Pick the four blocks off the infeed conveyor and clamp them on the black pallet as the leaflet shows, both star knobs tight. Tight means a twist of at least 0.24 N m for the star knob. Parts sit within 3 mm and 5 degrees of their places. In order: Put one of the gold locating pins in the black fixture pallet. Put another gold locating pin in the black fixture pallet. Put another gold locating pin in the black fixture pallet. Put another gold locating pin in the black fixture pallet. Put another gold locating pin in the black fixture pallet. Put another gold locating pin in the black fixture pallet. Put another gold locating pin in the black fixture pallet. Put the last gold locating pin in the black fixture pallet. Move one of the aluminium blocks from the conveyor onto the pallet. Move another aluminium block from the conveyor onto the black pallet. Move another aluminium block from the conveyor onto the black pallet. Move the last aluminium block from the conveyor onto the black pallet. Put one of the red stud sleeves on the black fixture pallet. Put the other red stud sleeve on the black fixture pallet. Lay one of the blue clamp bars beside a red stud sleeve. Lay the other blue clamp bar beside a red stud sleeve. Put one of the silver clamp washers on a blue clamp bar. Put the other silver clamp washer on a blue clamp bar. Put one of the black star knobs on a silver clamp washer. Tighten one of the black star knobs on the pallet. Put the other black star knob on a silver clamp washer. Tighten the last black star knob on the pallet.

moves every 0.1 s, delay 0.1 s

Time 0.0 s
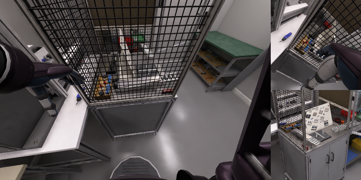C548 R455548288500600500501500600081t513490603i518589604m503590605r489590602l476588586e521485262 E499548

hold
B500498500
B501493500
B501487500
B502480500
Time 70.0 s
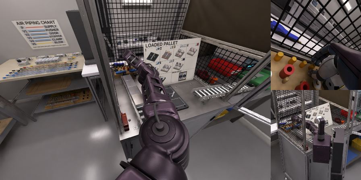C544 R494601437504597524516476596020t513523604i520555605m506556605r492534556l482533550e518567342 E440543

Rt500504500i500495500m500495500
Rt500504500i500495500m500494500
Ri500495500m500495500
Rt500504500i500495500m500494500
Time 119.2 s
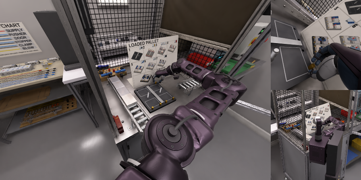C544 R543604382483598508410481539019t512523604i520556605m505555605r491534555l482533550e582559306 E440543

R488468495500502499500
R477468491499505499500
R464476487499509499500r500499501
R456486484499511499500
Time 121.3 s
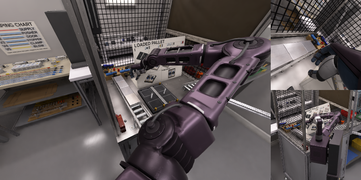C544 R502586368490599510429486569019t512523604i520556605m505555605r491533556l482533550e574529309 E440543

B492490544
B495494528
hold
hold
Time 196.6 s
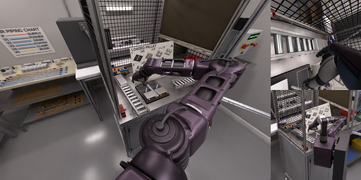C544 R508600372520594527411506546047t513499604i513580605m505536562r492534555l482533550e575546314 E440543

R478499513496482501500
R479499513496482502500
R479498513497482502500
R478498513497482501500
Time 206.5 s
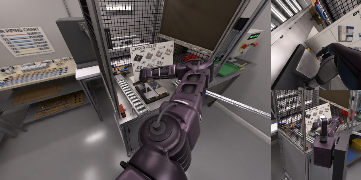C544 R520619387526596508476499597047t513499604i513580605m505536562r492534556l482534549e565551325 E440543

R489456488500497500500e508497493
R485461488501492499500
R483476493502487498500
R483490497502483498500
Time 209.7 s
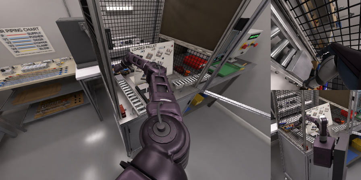C544 R469608412487587547404501472047t513499604i513580605m505536562r492534556l482533550e528564341 E440543

hold
R501499499
hold
hold
R500505499
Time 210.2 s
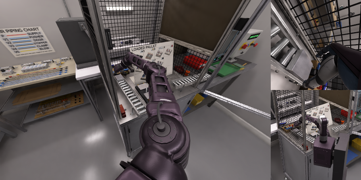C544 R469608412488587548404502472047t513499604i513580605m505536562r492534556l482533550e527564342 E440543

R500511500
R500513500
R500512499
R500509498
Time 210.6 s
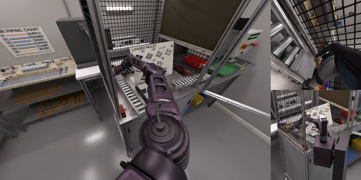C544 R469612413488587548404502472047t513499604i513580605m505536562r492534556l482533550e526566342 E440543

R500507498
R500504499
hold
hold
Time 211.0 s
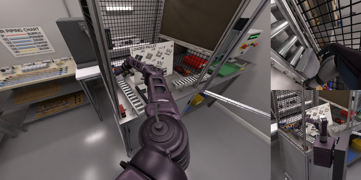C544 R469615413488587548404502472047t513499604i513580605m505536562r492534556l482533550e525568342 E440543

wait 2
Rt500505500i500495500
hold
Rt500505500i500495500
Rt500505500i500499500
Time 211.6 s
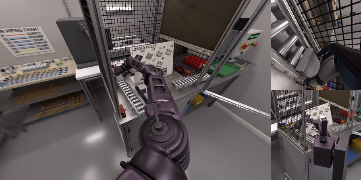C544 R469615413488587548404502472040t513503604i513576605m505536562r492534556l482533550e525568342 E440543

Rt500505500
Rt500501500i500498500
Rt500512500i500485500m500500499r500500498l500500499
R500499498t502524498i502472497m500500497l500500498
Rt502534494i503465493r500500497
Rm500500497l501500498
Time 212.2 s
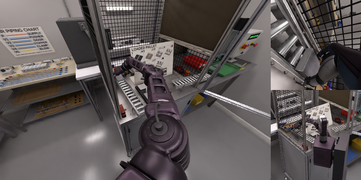C544 R469615413488587548404502472037t513506605i513573605m505536560r492534554l482533549e525568342 E440543

Rt503534493i503466493m500500497r500500498l501500498
Rr500500498
Rm500500497r500500498l500500498
hold
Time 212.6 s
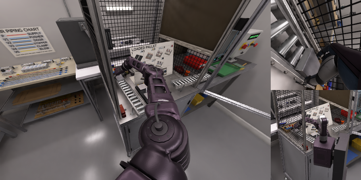C544 R469615413488587548404502473036t513507605i514573606m505537556r492534551l483533546e525568342 E440543

Rm500500498r500500498l500500498
R501493497
R502482494m500501498r500500498l500501498
R507475485
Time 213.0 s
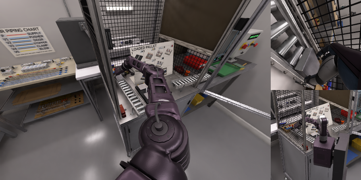C544 R470614412488587548404502472036t513507605i515573606m505537555r492533550l482533544e526567341 E440543

R515474471
R523477460i501465492r500501499l500501499
R526481455500501500500
R529485459499504500500
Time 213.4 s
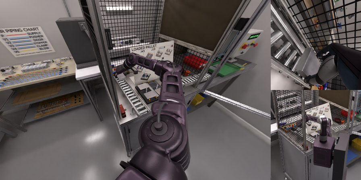C544 R478603397489586549404502474036t514506605i514573605m505538553r492534548l482535543e549558335 E440543

R531488469500510500500e542483479
R530493482500515500500r499501499
R527497493500517500500
R523500501500517500500
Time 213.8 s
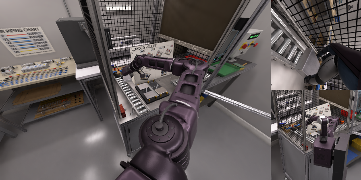C544 R491600389499586551400502493036t514506605i513573605m505538553r491535547l482535543e563551327 E440543

R522500504501518499500
R521500503501518499500
R520500502501518500500
R520500503501518500500
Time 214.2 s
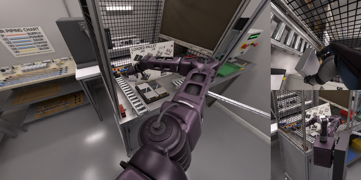C544 R501601391513586550402503520036t514506605i513573605m505538553r491535547l482535543e567547323 E440543

R520500504501518499500
R520500504501519499500
R520500503502519500500
R519499503502518500500
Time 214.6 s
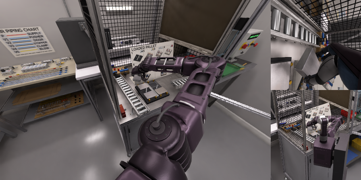C544 R511601392527584546411503546036t514506605i513573605m505538553r491535547l482535543e569546320 E440543

R519499504501518499500
R520500504501519499500
R520501504501519500500
R520500504502518500500
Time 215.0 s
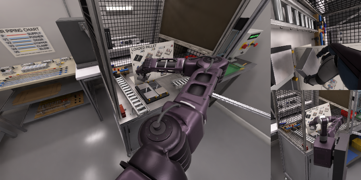C544 R519602394538584539426503567036t514506605i513573605m505538553r491535547l482535543e570546320 E440543

R521500504502518499500t500533492r500501500
R521500504501518499500
R521500504501518499500
R521500505501518499500e498506503
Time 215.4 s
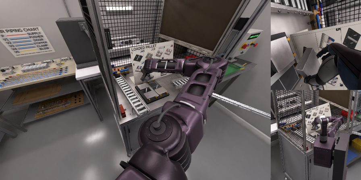C544 R529602396548583529446501584036t513506604i513573605m505538553r491536547l482535543e570546320 E440543

R522501505501518499500
R520508505501516499500
R517520503501514499500
R510526502501509499500
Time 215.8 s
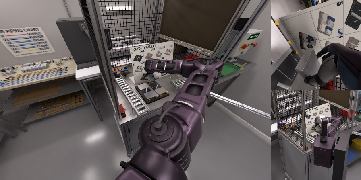C544 R539606398554582517470500595036t513506604i513573605m505538553r491536547l482535543e568548322 E440543

R504525500
R500517499500501500500
R499507498
hold
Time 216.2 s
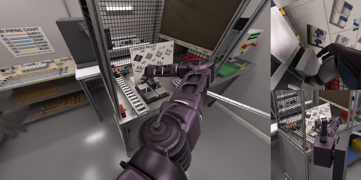C544 R541615398556582514476500597036t513506604i513573605m505538553r491536547l482535543e566550324 E440543

hold
hold
R500504500501498499500
R501510500502497498500
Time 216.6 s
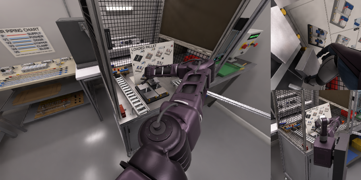C544 R541615398556582514475500597036t513506604i513573605m505538553r491536547l482535543e566550324 E440543

R501511499
R499509498501499500500
R498506498
R497503499
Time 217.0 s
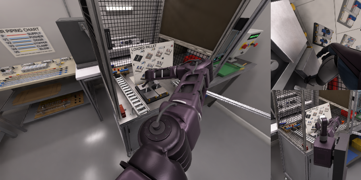C544 R542620398556581517472499596036t513506604i513573605m505538553r491536547l482535543e565551325 E440543

R497503499
R498502499
R499501499
hold
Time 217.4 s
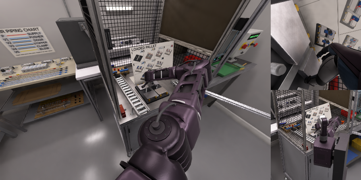C544 R541622398556581517472499596036t512506604i513573605m505538553r491536547l482535543e564552326 E440543

hold
Rt502525496i502473496
Rt500509500i500491500
Rt500499500i500501500
Rt500497500i500503500
Rt500496500i500505500
Rt500490500i500509500m500499504r500500501l500500502
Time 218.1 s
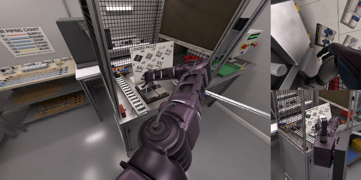C544 R541622398556581517472499596041t512503604i513576605m505538553r491536547l482535543e564552326 E440543

Rt501494500i500506500m500500505r500498505l500499502
Rt501498500i500499500m500500505r500499504l500498505
Rm500500505l500499503
Ri500498500m500499504r500500502
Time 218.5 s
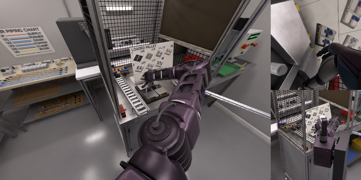C544 R541622398556581517472499596049t513497604i513581606m505537558r491534551l482533546e564552326 E440543

Rt500501500l501500501
Rr500500502
R500499499m500500501l500500501
R500498499r500500502l500500501
R499496499l500500501
R498486499l500500501
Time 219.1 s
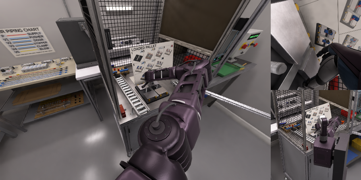C544 R541622398556581517472499596047t513498604i513580606m505536562r491534554l482533548e564551326 E440543

R497475497500499500500l500500501
R492470491498496503500r500499501
R486470485497492506500l501500501
R481479480496488507500
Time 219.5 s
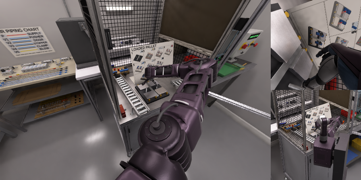C544 R539611396553583518468499595047t513499604i513580606m505536562r492534555l482533549e569547321 E440543

R479490478495487508500e514497486
R479495478494487509500e512497487
R480496478494486510500e510495488
R480496478494486510500
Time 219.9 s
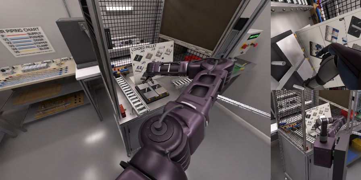C544 R531607388540589521453500588047t513499604i513580606m505536562r492533556l482533550e573546317 E440543

R479496478494486510500
R479496478494486509500
R479496479495486509500
R479496479495486510500
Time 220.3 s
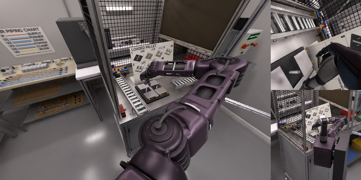C544 R521605379523595520435499576047t513499604i513580606m505536562r492533556l482533550e576543312 E440543

R480496479494487510500
R480496479494487509500e503500496
R479496479494486509500e502502498
R479496479494486509500e502505499
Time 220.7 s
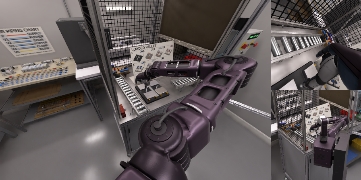C544 R512603370505599516421494561047t513499604i513580606m505536562r492533556l482533550e578542309 E440543

R480496480495488509500
R483497484496490507500
R488498489497493505500
R493499494
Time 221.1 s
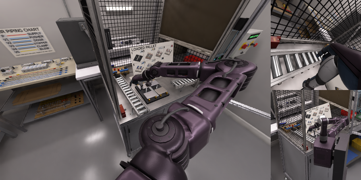C544 R503602362489599508412487546047t513499604i513580606m505536562r492533556l482533550e579545309 E440543

R497500497499499501500
hold
hold
hold
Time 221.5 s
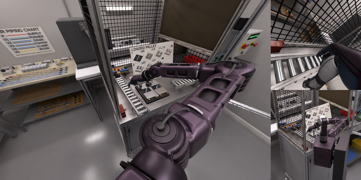C544 R502602360487599506411486544047t513499604i513580606m505536562r492533556l482533550e579545309 E440543

hold
hold
R498501500
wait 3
Re501505500
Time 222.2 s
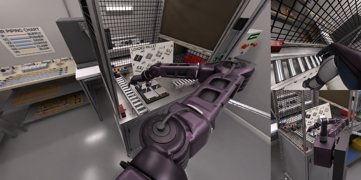C544 R502602361487599506412486544047t513499604i513580606m505536562r492533556l482533550e579545309 E440543

Re503514499
Re503520499
Re504524498
Re503525499
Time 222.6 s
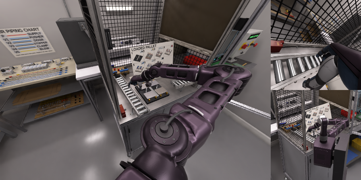C544 R502602361487599506412486544047t513499604i513580606m505536562r492533556l482533550e580553309 E440543

Re501523498
Re501524498
Re499524499
Re498517500
